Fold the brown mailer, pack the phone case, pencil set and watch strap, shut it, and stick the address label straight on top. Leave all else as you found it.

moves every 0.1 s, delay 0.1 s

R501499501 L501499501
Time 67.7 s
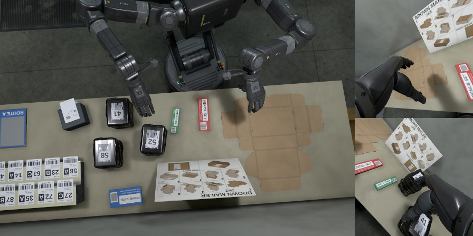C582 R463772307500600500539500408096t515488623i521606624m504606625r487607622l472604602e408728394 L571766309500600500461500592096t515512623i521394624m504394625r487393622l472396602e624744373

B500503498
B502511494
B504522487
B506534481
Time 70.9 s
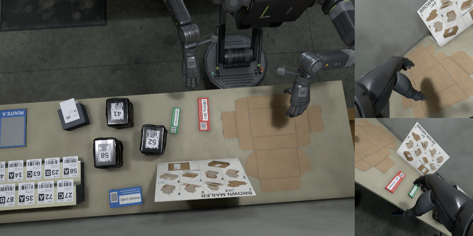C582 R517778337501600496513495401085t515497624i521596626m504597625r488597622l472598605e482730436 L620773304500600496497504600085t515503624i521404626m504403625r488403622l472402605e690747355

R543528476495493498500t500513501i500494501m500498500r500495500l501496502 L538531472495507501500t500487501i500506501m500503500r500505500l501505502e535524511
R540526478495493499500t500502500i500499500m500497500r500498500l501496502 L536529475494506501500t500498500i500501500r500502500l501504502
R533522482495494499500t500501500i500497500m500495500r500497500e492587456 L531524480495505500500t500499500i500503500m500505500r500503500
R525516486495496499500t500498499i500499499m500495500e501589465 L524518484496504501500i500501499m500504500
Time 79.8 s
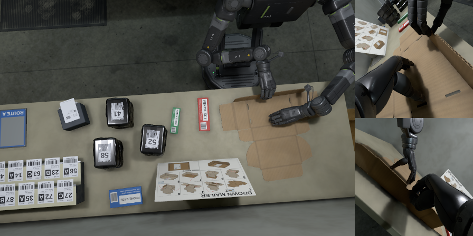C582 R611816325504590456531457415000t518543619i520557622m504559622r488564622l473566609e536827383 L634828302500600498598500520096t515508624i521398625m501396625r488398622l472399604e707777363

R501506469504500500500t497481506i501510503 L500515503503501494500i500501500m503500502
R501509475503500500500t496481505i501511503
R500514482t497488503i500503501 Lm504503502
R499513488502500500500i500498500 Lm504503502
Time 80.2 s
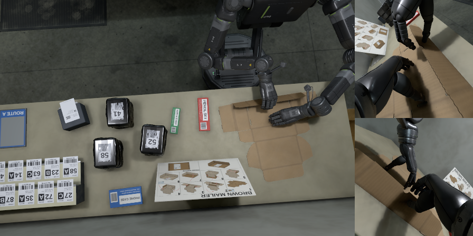C582 R612818315504592462531462413027t515524625i522568626m504565625r488566622l472568609e538824377 L634829301500600498598500521096t515508624i521399626m501395625r487398622l472399604e707777363

R498510493t498498500 Lm505504502
R498506498t499500499 Lm505505502
R499499508504501501500t499502499 Lm505506502
R500493519507500501500t499503499 Lm506506502
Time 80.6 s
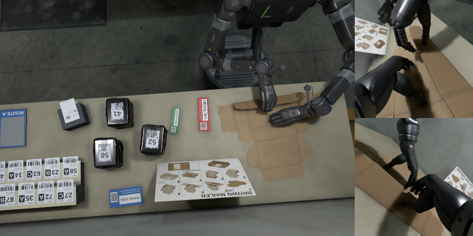C582 R612820313504593464531464412028t514522625i521565626m504565625r488566622l472568609e539823377 L634829301500600498598500521096t515508624i521399625m502395625r487398622l472399604e707777363

R503493527509500501500t500503500 Lm505507502
R507498530509500501500t501504500 Lm505507502
R513504527509500500500t501505500
R516507522508501500500t501505499e517503499 Lm505507502
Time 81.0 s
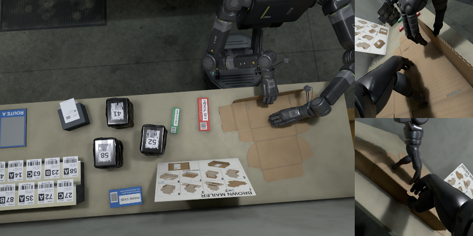C582 R614818325503597475531476408025t513525625i521565626m504565625r488566622l472568609e543824376 L633829301500600498598500521095t515508624i521399625m504396625r487398622l472399604e707777363

R517507513508502499500t501502499e514497493
R514504504508503498500t501501500e510492488 Lm505508503
R509502501e506494491 Lm505509503
hold
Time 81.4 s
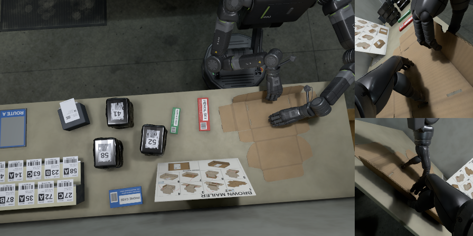C582 R621821330504599486528486405022t514528624i521565626m504565625r488566622l472568609e549823373 L633829301500600498598500521095t515508624i521399625m504396625r487398622l472399604e707777363

hold
Lm504510502
R499499500
Lm504511502
hold
R499500500 Lm504511503
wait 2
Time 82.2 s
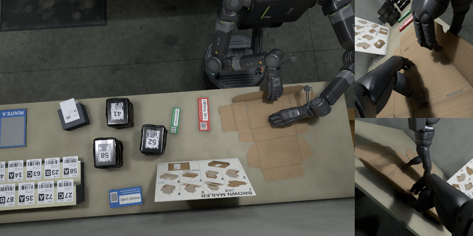C582 R621821330504599487528486405022t515529625i521565626m504565625r488566622l472568609e549823373 L633829301500600498598500521095t515508624i521399625m504397625r487398622l472399604e707777363

hold
R498499499500499500500t500506500i500494500m500495500r500495500l500495500 Lm504512502
R497499497500498500500
R496498496500498500500t500506500i500493500m500495500r500495500l500495500
R496498496500498500500t500501499i500493499m500495500r500495500l500495500
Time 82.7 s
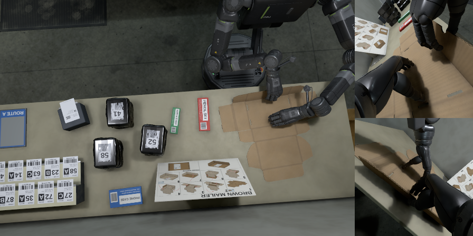C582 R620821329504599487530486405013t515532625i521560626m504561625r488561622l472563609e549823373 L633829301500600498598500521094t515508624i521399625m504398625r487398622l472399604e707777363

R497499496500498500500i500493499m500495500r500495500l500495500 Lm504512503
R497499495500498500500i500494500m500495500r500494500l500495500
R497499496500498500500i500496500m500495500r500494500l500495500
R497499496t499501500m500495500r500495500l500495500
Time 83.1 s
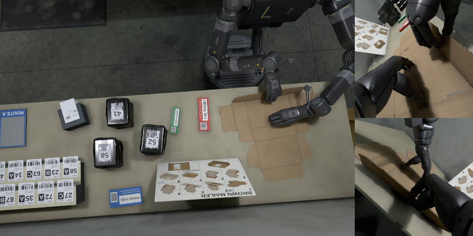C582 R619821327504599487532486406007t516531624i522552626m504555625r488555622l472557609e547822372 L633829301500600498598500521094t515508624i521399625m504398625r487398622l472399604e707777363

R498501497500499500500t500506499i499497499m500500499r500494500l500494500 Lm503512502
R499504498t501520493i499491496m500498497
R499506499t503534485i498484492m500494496
R500507500t505540477i498479488m501491495 L503511506t500496500i500503500m502508501r500503500
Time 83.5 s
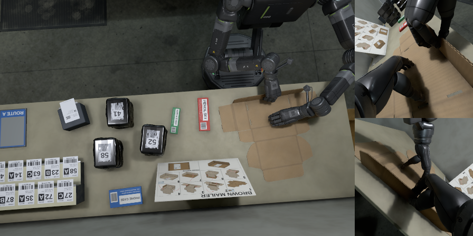C582 R618821326505599487533486407000t516536623i521550625m504551623r488548622l472551609e546822372 L633829301500600498598500521094t515508624i521399625m504398625r487398622l472399604e707777363

R500506500t504536479i497476486 L504500506503501495500t500491500i500508500m500509500r500508500l500504502
Rt504536480i497473485m501492496r500499500l501498500 L505486506503499497500t500487500i500511500m500512500r500512500l501507503
Rm500491496r501493496 L507475506502493502500t500488500i500511500m500512500r500512500l501507503
L508470507500487508500t500495500i500504500m500505500r500505500l500507503
